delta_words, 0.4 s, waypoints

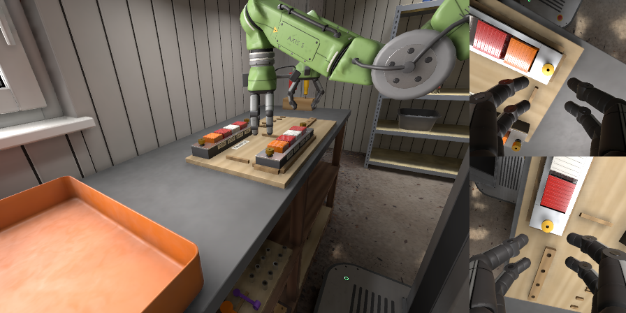R 252 160 811, 0 100 0, -97 0 25, 50, tips 19 -33 146, 18 33 147, -18 32 146, -18 -33 147. L 66 160 556, 0 100 0, -16 0 -99, 50, tips 19 33 146, 18 -33 146, -18 -33 147, -18 33 146. Base. Camera 1152, -2 40 92, 100 6 0

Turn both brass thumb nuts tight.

done
